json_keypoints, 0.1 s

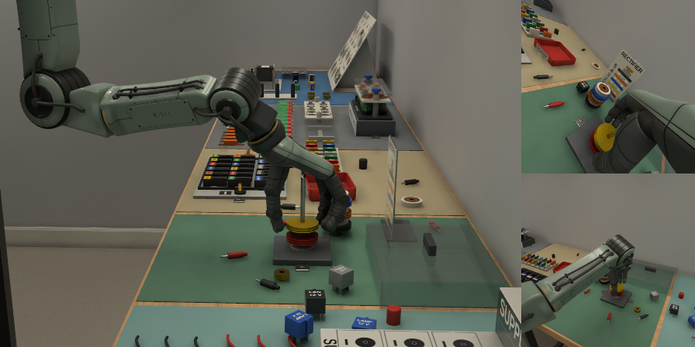R 496 -105 62, 0 0 -100, 97 25 0, 63, tips 19 15 148, 27 97 150, 5 97 150, -16 98 145. Camera 320 -1326 515, 8 95 -29, 100 -9 0
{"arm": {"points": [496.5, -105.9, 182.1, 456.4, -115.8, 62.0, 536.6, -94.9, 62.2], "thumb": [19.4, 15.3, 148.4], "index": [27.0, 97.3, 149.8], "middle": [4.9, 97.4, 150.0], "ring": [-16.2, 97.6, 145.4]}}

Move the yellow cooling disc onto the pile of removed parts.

{"arm": {"points": [496.5, -105.8, 182.2, 465.4, -113.4, 62.2, 527.6, -97.2, 62.3], "thumb": [19.4, 26.3, 148.4], "index": [27.0, 86.3, 149.8], "middle": [4.9, 86.4, 150.0], "ring": [-16.2, 87.6, 145.4]}}
